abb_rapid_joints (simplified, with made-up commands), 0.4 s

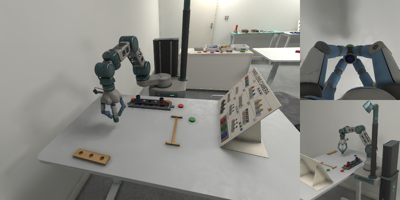R joints 62 -58 31 78 1 70 -132, 587 -185 93, 1 -1 -100, -60 80 -1, 24, tips 0 -21 157, 21 0 157, 0 22 157, -22 0 157. Torso joints 577. Base. Camera 1165 189 568, -82 -23 -52, -23 97 -7
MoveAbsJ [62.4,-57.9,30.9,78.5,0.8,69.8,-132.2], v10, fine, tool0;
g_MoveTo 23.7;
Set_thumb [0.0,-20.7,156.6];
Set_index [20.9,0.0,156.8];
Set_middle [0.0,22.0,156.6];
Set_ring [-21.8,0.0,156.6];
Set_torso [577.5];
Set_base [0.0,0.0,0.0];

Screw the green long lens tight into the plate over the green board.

MoveAbsJ [70.6,-73.4,15.5,98.8,-0.1,65.5,-141.5], v300, fine, tool0;
g_MoveTo 8.9;
Set_thumb [0.0,-7.9,150.5];
Set_index [0.1,0.0,144.9];
Set_middle [0.0,1.2,145.7];
Set_ring [-1.8,0.0,146.6];
